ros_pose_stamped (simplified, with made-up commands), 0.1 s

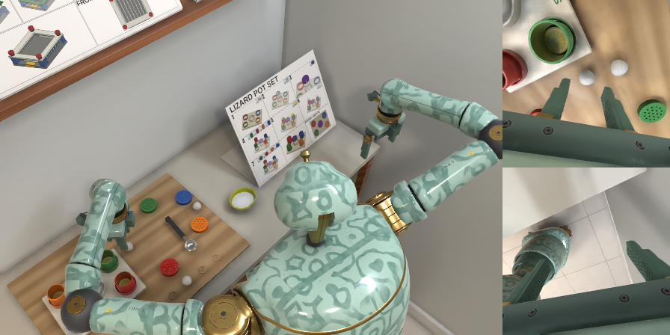R 305 -458 185, -1 1 -100, 0 -100 -1, 110. L 533 307 73, 0 0 -100, 85 -52 0, 46. Base. Camera -231 405 1199, 52 -37 -77, -58 -81 0
right_pose: {position: {x: 0.3046, y: -0.4575, z: 0.1851}, orientation: {x: -1.000, y: 0.000, z: 0.003, w: 0.003}}
right_gripper: {position: 0.1100}
left_pose: {position: {x: 0.5328, y: 0.3074, z: 0.0731}, orientation: {x: -0.873, y: -0.488, z: -0.002, w: 0.001}}
left_gripper: {position: 0.0462}
base: {forward: 0.0000, left: 0.0000, turn_left: 0.000}

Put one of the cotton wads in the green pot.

right_pose: {position: {x: 0.3047, y: -0.4579, z: 0.1850}, orientation: {x: -1.000, y: 0.000, z: 0.003, w: 0.003}}
left_pose: {position: {x: 0.5328, y: 0.3080, z: 0.0731}, orientation: {x: -0.873, y: -0.489, z: -0.003, w: 0.000}}
